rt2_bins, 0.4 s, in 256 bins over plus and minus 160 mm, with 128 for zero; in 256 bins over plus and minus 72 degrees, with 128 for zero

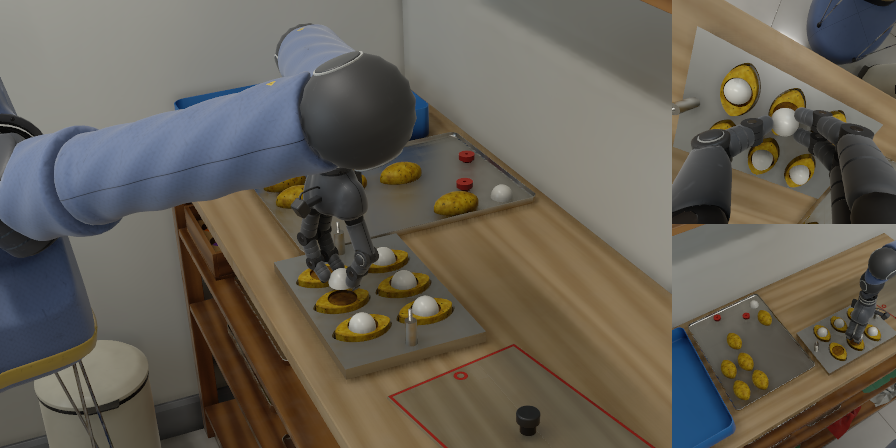R 520 -297 80, 1 0 -100, -25 97 0, 26, tips 0 -25 177, 15 23 178, -15 24 178. Base. Camera -160 -1623 958, 40 79 -47, 87 -48 -6

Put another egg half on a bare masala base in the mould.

0 127 130 114 128 128 129 236 128 128 128 128 128 128 128 128 128 128 128 128
